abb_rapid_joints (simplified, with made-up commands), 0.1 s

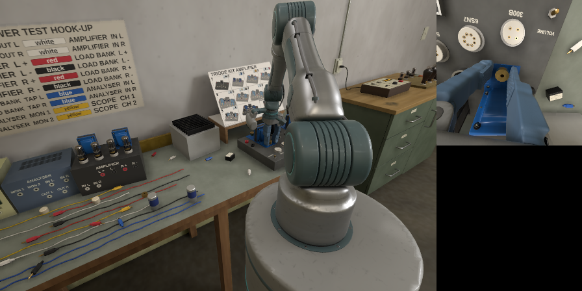R joints 52 53 89 5 39 -32, 415 -472 57, 4 5 -100, 42 91 6, 31. Torso joints 253. Base. Camera -69 385 589, 61 -63 -49, -74 -67 -7
MoveAbsJ [52.3,52.6,89.0,5.4,39.5,-31.8], v10, fine, tool0;
g_MoveTo 31.5;
Set_torso [253.3];
Set_base [0.0,0.0,0.0];

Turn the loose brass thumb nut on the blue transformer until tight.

MoveAbsJ [52.3,52.8,88.5,4.4,40.9,-50.0], v40, fine, tool0;
